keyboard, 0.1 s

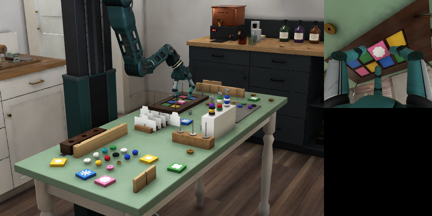R 89 587 2062, 2 100 3, -100 2 7, 64, tips 0 -41 153, 34 20 152, -35 20 152. Base. Camera 644, -1 30 95, 100 2 0

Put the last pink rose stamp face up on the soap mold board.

> d6 r5 s5 e1 z2 thumb 0 -1 -1 index 2 1 0 middle -1 1 0
